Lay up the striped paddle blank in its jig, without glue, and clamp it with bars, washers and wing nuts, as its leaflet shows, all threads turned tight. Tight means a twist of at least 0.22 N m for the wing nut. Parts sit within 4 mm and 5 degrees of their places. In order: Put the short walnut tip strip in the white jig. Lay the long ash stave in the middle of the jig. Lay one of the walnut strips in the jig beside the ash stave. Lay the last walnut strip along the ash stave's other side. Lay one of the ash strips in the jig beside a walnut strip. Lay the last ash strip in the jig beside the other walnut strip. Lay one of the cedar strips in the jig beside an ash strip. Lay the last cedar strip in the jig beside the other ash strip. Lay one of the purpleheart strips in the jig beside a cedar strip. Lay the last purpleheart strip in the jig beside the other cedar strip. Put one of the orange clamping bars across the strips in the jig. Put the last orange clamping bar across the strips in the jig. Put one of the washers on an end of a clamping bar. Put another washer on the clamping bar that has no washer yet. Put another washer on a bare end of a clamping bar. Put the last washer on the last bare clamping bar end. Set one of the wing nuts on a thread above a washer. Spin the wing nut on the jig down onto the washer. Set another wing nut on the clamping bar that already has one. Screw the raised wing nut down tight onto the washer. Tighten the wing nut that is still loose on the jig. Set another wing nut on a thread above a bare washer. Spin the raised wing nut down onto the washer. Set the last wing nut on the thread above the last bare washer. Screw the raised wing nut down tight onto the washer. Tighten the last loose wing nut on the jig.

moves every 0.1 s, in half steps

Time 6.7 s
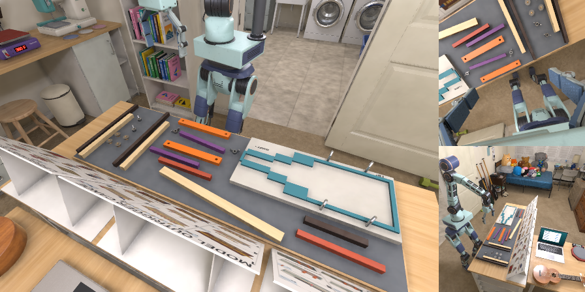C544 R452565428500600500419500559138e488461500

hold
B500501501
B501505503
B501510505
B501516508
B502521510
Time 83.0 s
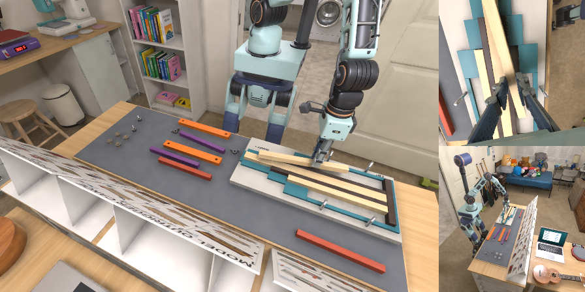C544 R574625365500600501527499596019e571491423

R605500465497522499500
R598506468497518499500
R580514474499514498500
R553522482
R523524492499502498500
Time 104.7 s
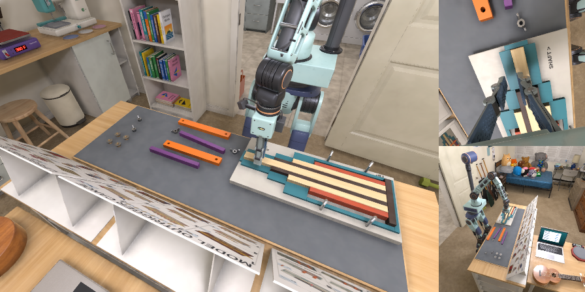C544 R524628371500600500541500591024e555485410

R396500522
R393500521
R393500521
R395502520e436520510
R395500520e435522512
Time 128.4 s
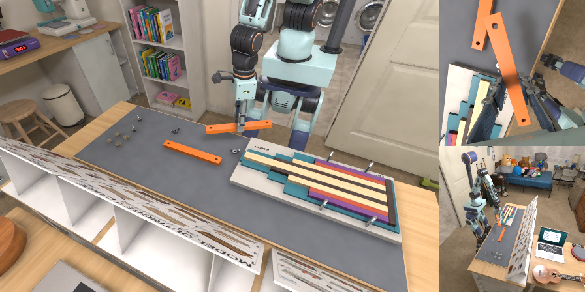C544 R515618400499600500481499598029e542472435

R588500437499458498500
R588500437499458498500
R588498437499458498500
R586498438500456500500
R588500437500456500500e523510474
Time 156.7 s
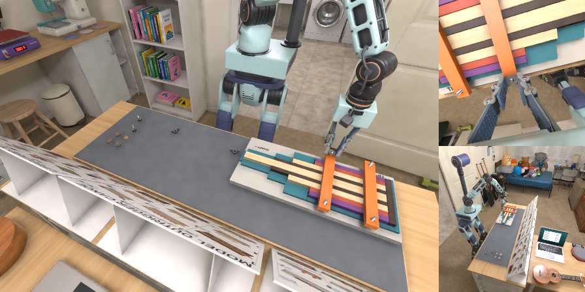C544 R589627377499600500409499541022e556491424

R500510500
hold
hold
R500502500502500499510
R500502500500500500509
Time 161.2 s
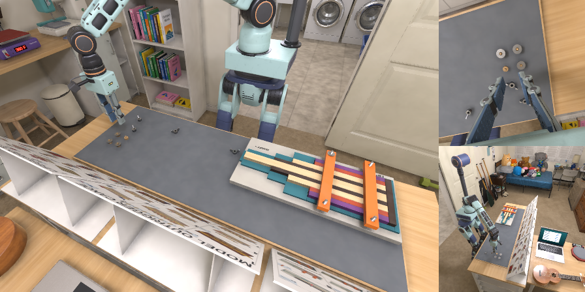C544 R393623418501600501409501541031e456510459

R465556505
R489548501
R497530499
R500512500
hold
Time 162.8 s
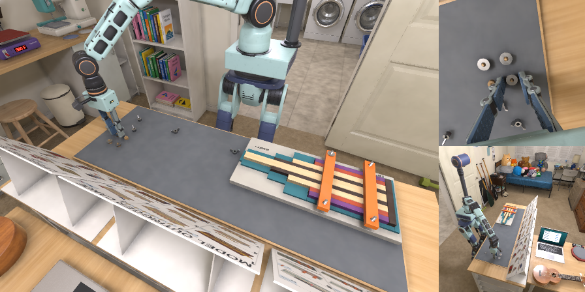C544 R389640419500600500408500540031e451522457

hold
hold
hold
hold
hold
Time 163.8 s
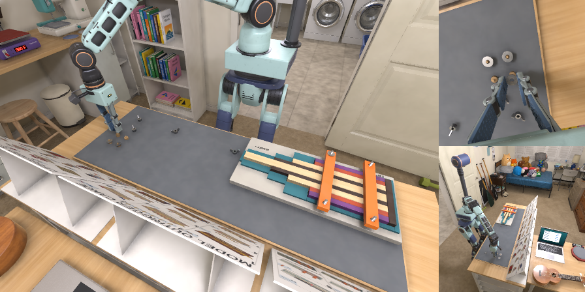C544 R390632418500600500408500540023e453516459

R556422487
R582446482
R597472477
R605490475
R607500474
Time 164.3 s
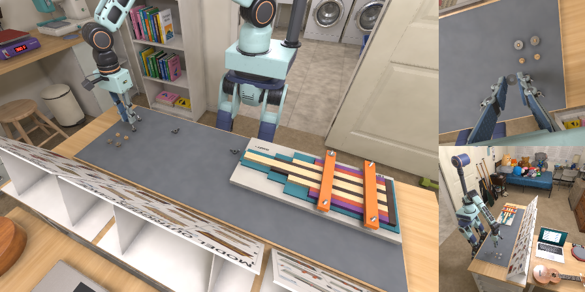C544 R411619413499600500408499540023e465496458

R605500475
R605498475
R607500474
R607500474
R605500475
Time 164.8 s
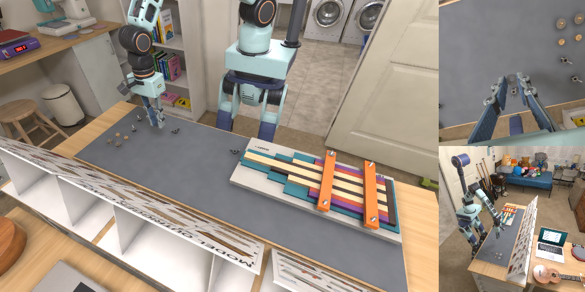C544 R440619406499600500408499540022e479486453

R607500474
R607500474
R605500475
R605498475
R605500475
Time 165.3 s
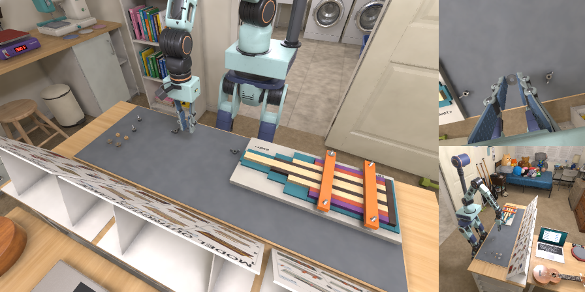C544 R469619399499600500408499540022e493479447

R608500476e543488482
R605500475
R605500475
R607500474
R605500475
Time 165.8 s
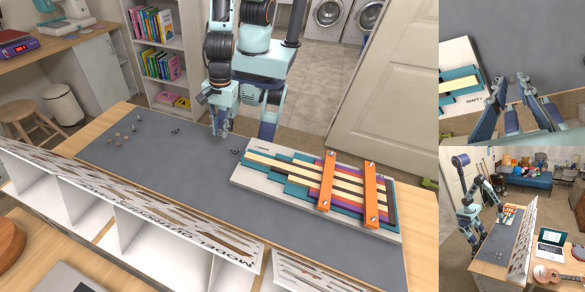C544 R498619393499600501408499540022e506477441

R607500474
R607500474
R605500475
R605500475
R606500477
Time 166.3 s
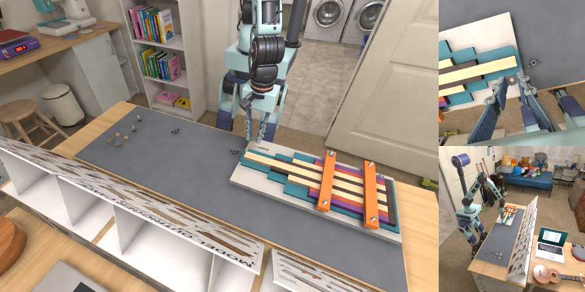C544 R526619386499600501408499540022e521477436

R608500476
R607500474
R605500475
R606500477
R607500474
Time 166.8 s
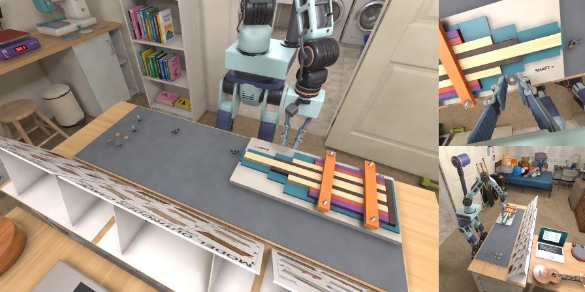C544 R555619379499600501408499540022e536481430

R605500475
R607500474e546526481
R605500475
R605500475
R608500476
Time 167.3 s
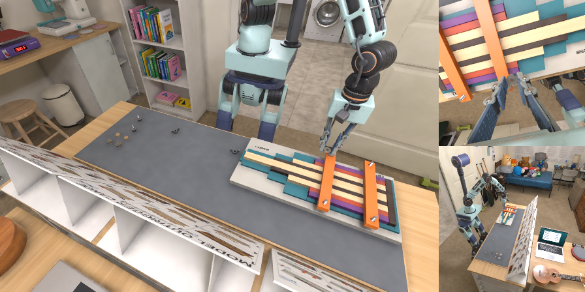C544 R584619372499600501408499540022e550489425

R605500475
R605502475
R604502476
R590504480
R570508485
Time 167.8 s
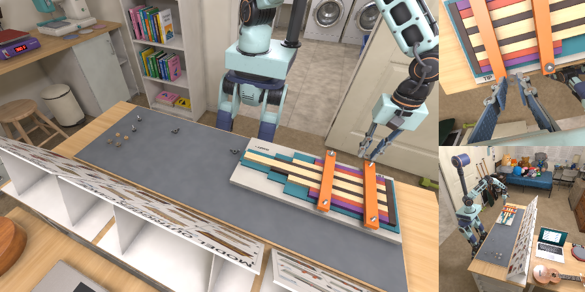C544 R612620366499600501408498540022e566501421

R540514490
R511518495
R499512498
hold
R500500500
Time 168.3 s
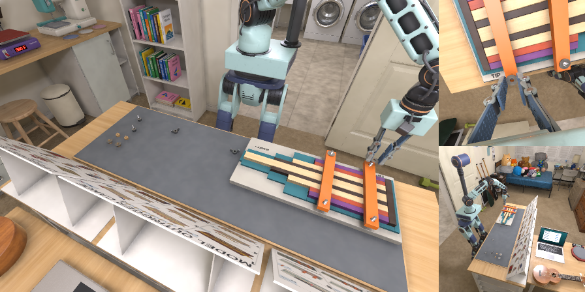C544 R616623364499600500408499540022e569505420

hold
R500502500
R501506502
R499512503500502500500
R498512501
R500508500
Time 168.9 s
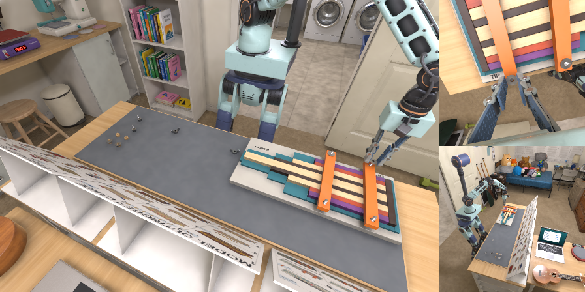C544 R616625365499600500409499541022e569505420

R500506500
R500506500
R500506500
R500502500
hold
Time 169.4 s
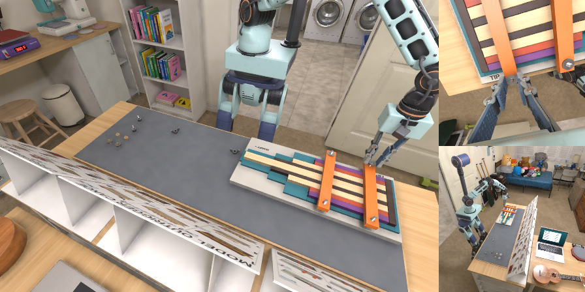C544 R617626365499600500409499541022e569506419

hold
R500506500
R500512500
R499512498
R499508498
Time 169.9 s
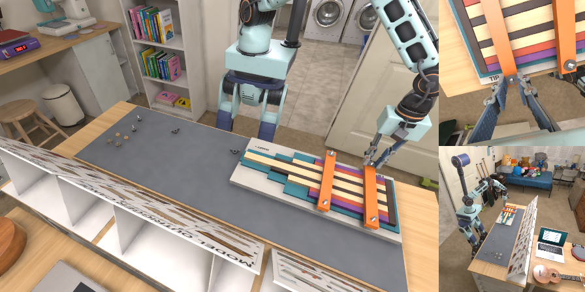C544 R616628365499600500409499541022e570507419

R500504500
hold
hold
R500502500500498500510
R500502500500498500509
hold
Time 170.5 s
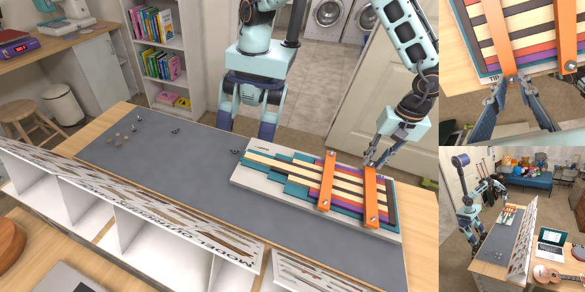C544 R616628365499600500408500540030e570507419

R500502500
R496488500
R487464501
R460456508
R423468516
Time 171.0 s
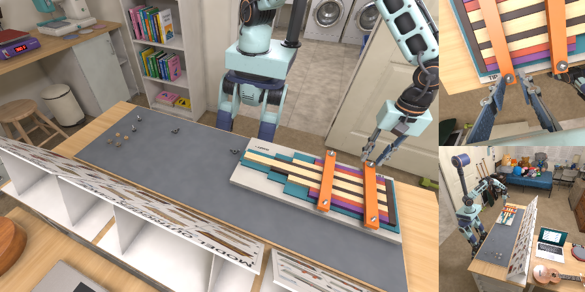C544 R613623365499600500408500540031e567502420

R398486519
R388494519
R388498519e433460507
R388500521
R390500520
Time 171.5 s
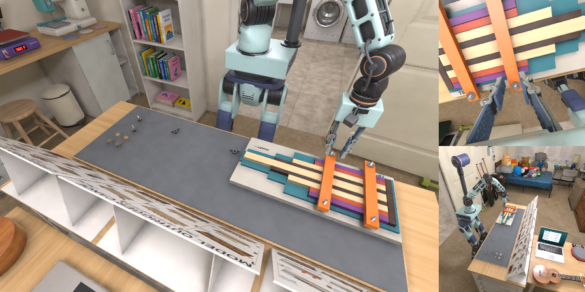C544 R583621371500600500408500540031e550489424

R390500520
R388500521
R388500521
R388500521
R388500519
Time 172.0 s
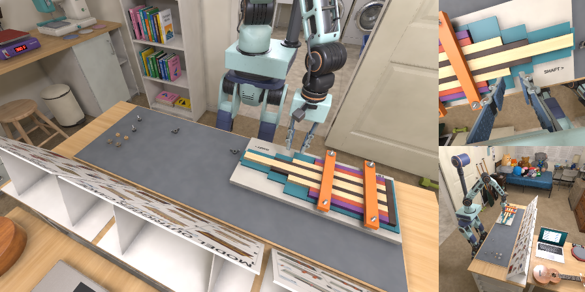C544 R554621376500600500408500540031e534482428

R388500519
R389500518
R388500521
R390500520
R388500521
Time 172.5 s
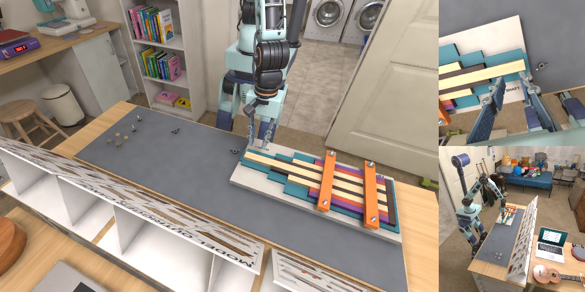C544 R523621382500600500408500540031e518480433

R388500521
R388500521
R388500519
R390500520
R390500520
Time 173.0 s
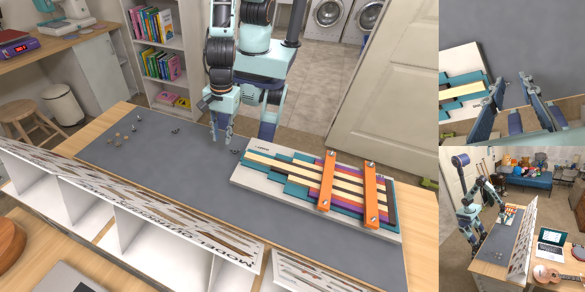C544 R493621388500600500408500540031e503480439

R390500520
R388500521e440514523
R388500521
R388500519
R390502520
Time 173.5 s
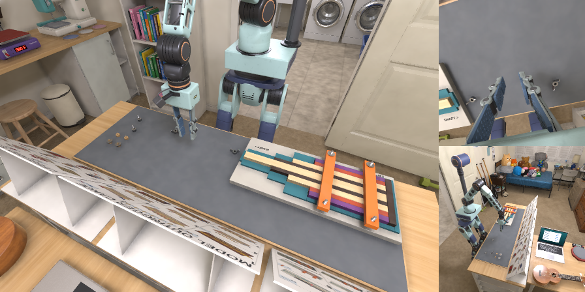C544 R463621393501600501408500540031e487484445

R388500519
R388500521
R390500520
R388500521
R388500521
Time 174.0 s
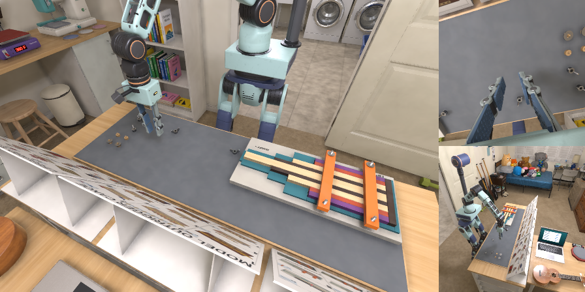C544 R433621399501600501408500540031e473492450

R390500520
R390500520
R388502521
R390502520
R390506520
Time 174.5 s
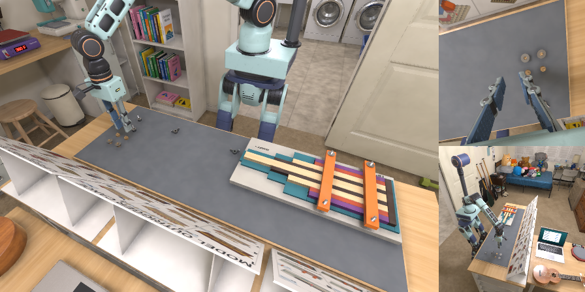C544 R403621405501600501408501540031e460506453

R390514520
R413532516
R445554510
R475556503
R491542500
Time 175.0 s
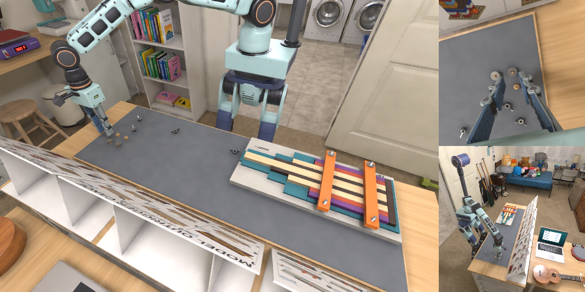C544 R384630409501600501408501540031e452527452

R499522498
hold
hold
hold
hold
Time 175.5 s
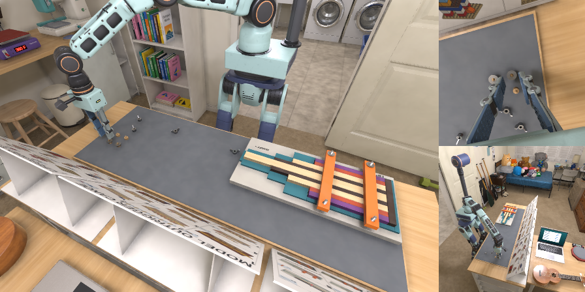C544 R384633408500600501408500540031e451528452

R499520498
R499536498
R500538500
R500522500
R500510500
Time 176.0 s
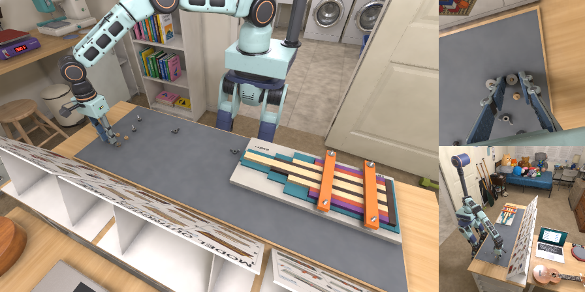C544 R384640408500600501408500540031e451533451

hold
hold
R500500500
R500500500500500500468
hold
hold
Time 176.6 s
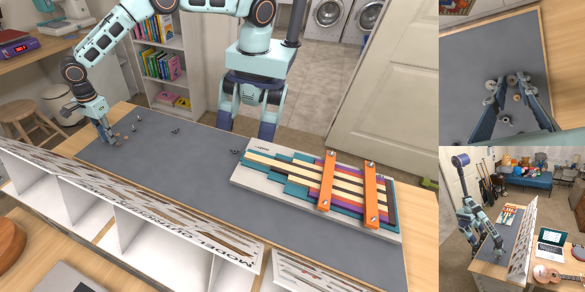C544 R384640408500600500408500540023e451533451

hold
hold
hold
R500498500
R500480500
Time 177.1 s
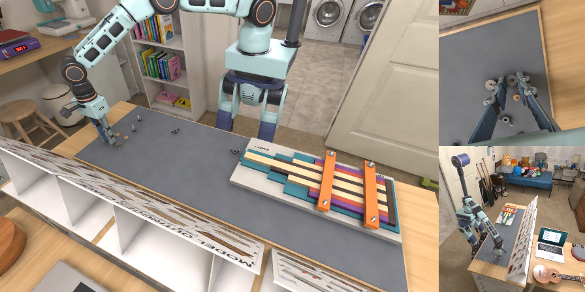C544 R384640408500600501408500540022e451533451

R502458499
R513428494
R528414489
R553420477e528418507
R580444467
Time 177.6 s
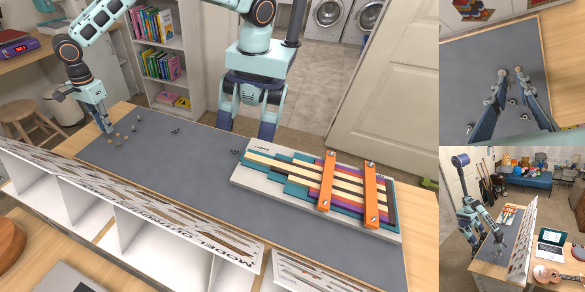C544 R390623406499600500408499540022e455517453

R594470461
R600490458
R601500457
R600500458
R600500458
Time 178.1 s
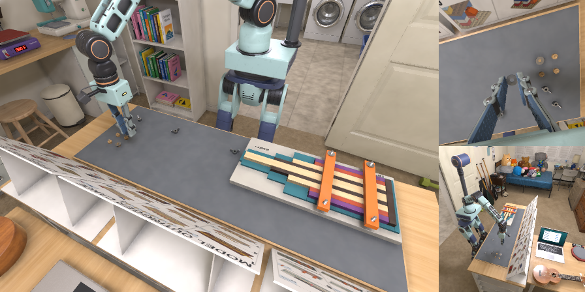C544 R416619394499600500408499540022e467501448

R601500457
R601500457
R601500457
R600500458
R600500460
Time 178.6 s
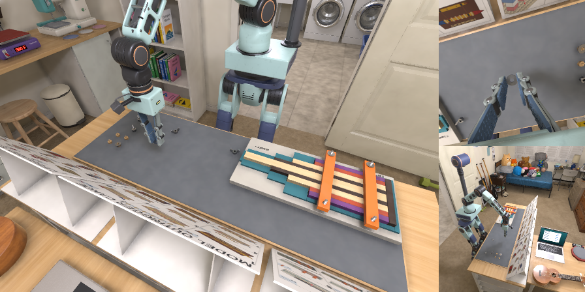C544 R444619383499600501408499540022e479493441

R601498457
R603500456
R600500458
R602500459e539496475
R601500457
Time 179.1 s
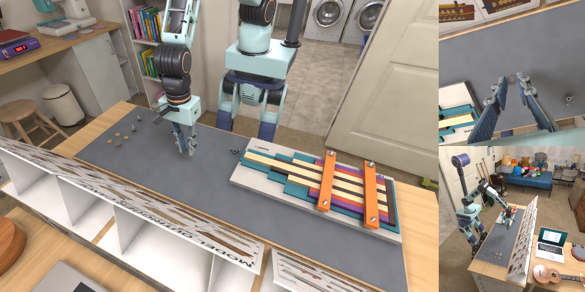C544 R471619371499600501408499540022e492490433

R601500457
R601500457499498498500
R603500456
R601500457
R601500457
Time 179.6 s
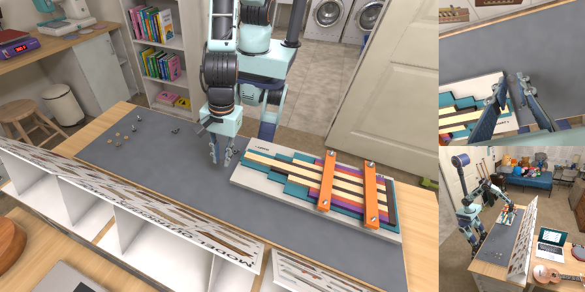C544 R498619360500600500408500539022e505491425

R601500457
R601500457
R601500457
R601500457
R601500457
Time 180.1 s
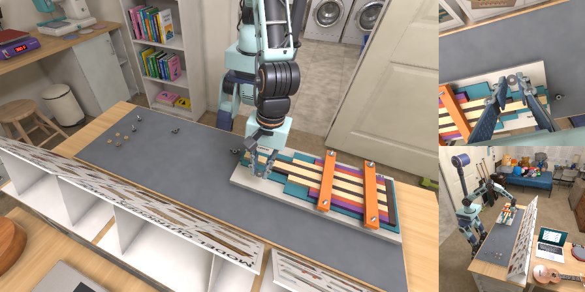C544 R526619348500600501408500539022e519496417

R600500460
R600500460
R600500458
R601502457
R598502459e550548475
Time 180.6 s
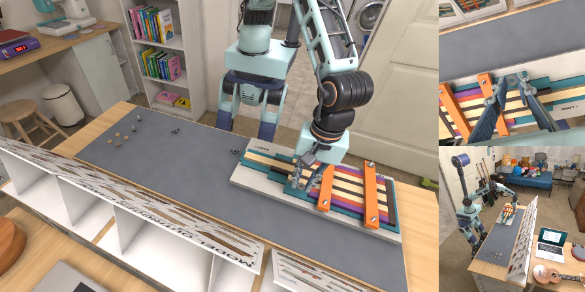C544 R553619337500600501408499539022e534505410

R587504464e543548478
R566508471
R537514485
R513518494
R499514498
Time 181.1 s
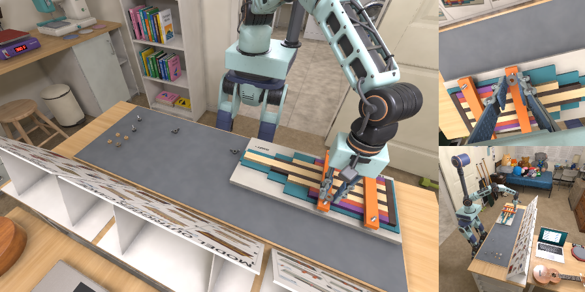C544 R568622330500600500408500539022e542515406

hold
hold
hold
R500506500
R501512502
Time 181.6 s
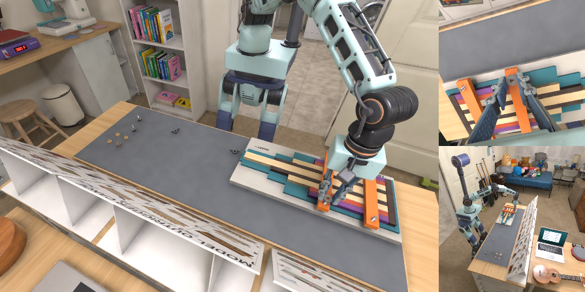C544 R568623330500600500408500539022e542516406

R501512502
R500508500
R499506498
R499506498
R500504500
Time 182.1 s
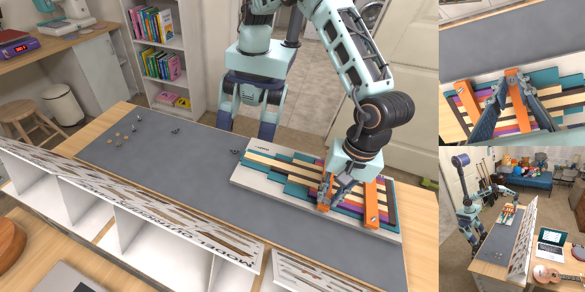C544 R568626330500600500408500539022e542517405

hold
hold
hold
R500506500
R500512500501502502500
R500512500
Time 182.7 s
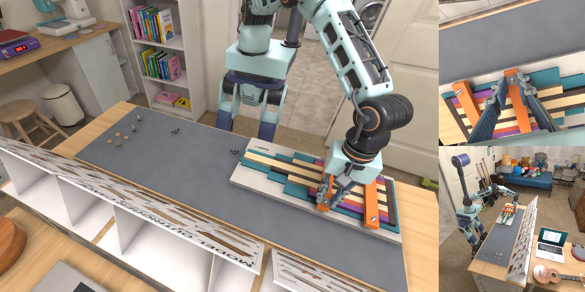C544 R568627330499600500408499540022e543518405

R500510500500500500500
hold
hold
hold
R500500500500500500510
hold
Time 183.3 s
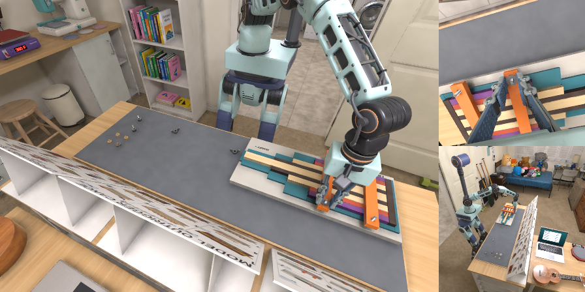C544 R568628330500600500408499540022e543519405

hold
hold
R496490502
R489468505
R467458513
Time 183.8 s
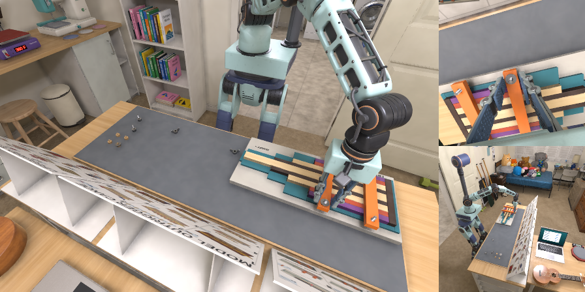C544 R567625331499600500408499540032e542516405

R435466526
R409482538
R400494542
R402500541
R402500541
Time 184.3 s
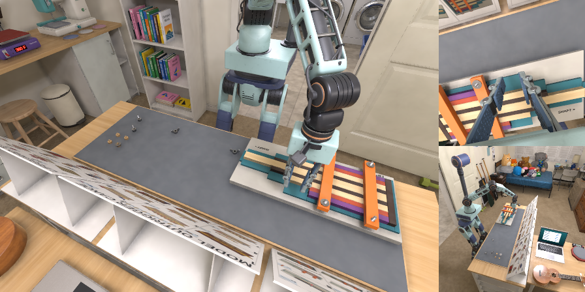C544 R544621340500600500408500540032e529502412

R400500542
R400500542
R401500539
R400500540
R400498540
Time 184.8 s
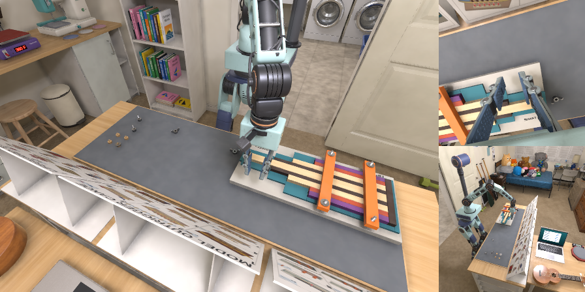C544 R517621352500600500408500540032e515495419

R400498542e445486528
R400500542e443490529
R400502542
R402500541
R402500541
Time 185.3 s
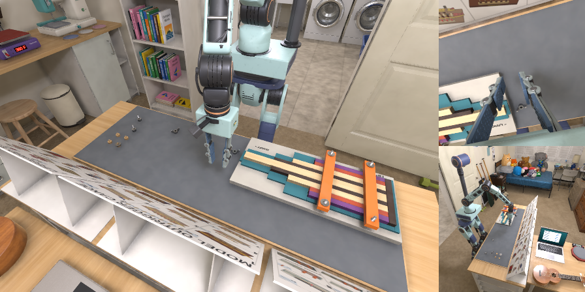C544 R491621363500600500408500540032e500491427

R400500542
R400500542
R400500540
R398500541
R400500542
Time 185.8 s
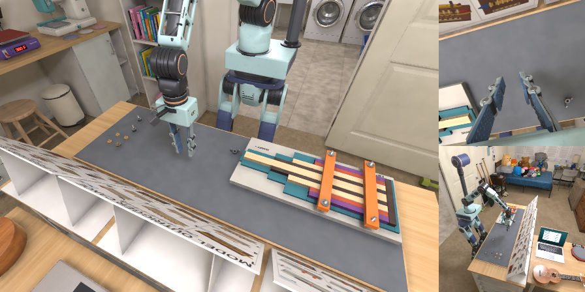C544 R464621374500600500408500540032e487492435

R402500541
R402500541
R400500540
R399500543
R400500542
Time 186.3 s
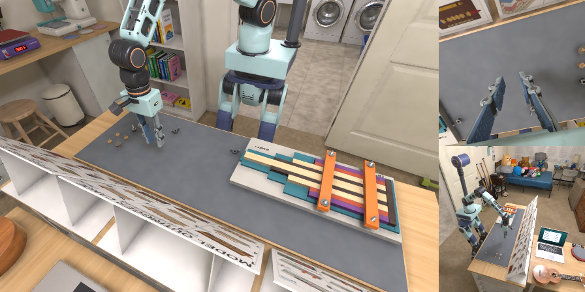C544 R437620386500600500408500540032e475496442

R402502541
R400500540
R400500542e454534528
R400500542
R404508540
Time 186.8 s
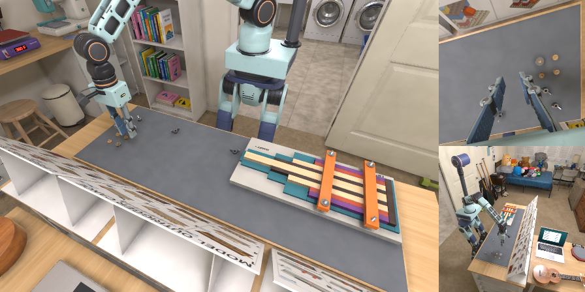C544 R410620397501600501408500540032e463505449

R406520539501498502500
R424538531
R456554518
R483552506
R496538500
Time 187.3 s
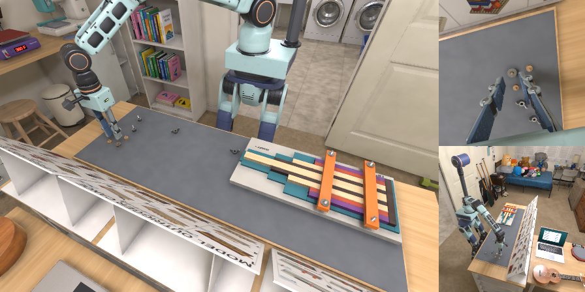C544 R394631404501600501408500539032e455520451

R502520499
R502508499
hold
hold
hold
R500520500
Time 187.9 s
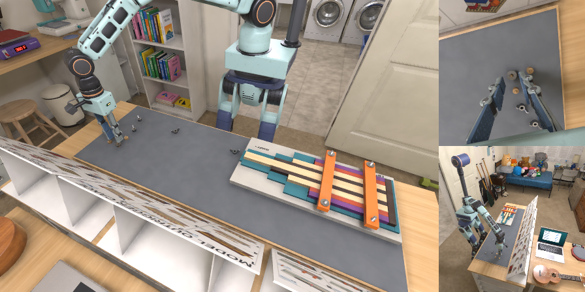C544 R394633404500600501408500539032e455521450

R500538500
R500538500
R500524500498500501500
hold
hold
